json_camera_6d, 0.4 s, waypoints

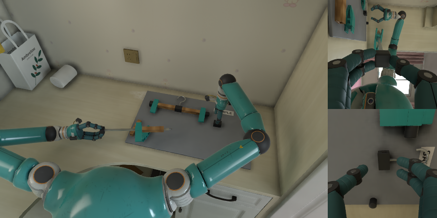R 277 39 1176, 0 67 74, 21 -72 66, 48, tips 0 -33 145, 12 32 147, -12 32 147. L -295 98 1064, 100 -7 -2, -6 -67 -74, 20, tips 0 19 145, 12 -18 146, -12 -18 146. Base. Camera 987, -1 -67 -74
{"right": {"position": [0.277, 0.039, 1.176], "rotation": [-0.978, -0.156, 0.141, 0.210, -0.724, 0.656], "gripper": 0.048, "thumb": [0.000, -0.033, 0.145], "index": [0.012, 0.032, 0.147], "middle": [-0.012, 0.032, 0.147]}, "left": {"position": [-0.295, 0.098, 1.064], "rotation": [-0.041, -0.739, 0.672, -0.064, -0.669, -0.740], "gripper": 0.020, "thumb": [0.000, 0.019, 0.145], "index": [0.012, -0.018, 0.146], "middle": [-0.012, -0.018, 0.146]}, "base": [0.000, 0.000, 0.000]}

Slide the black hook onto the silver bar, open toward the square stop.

{"right": {"position": [0.283, 0.039, 1.180], "rotation": [-0.977, -0.154, 0.144, 0.211, -0.728, 0.652], "gripper": 0.048, "thumb": [0.000, -0.033, 0.145], "index": [0.012, 0.032, 0.146], "middle": [-0.012, 0.032, 0.147]}, "left": {"position": [-0.296, 0.097, 1.063], "rotation": [-0.040, -0.735, 0.676, -0.069, -0.673, -0.736], "gripper": 0.005, "thumb": [0.000, -0.006, 0.133], "index": [0.012, 0.001, 0.139], "middle": [-0.012, 0.000, 0.139]}, "base": [0.000, -0.001, 0.000]}
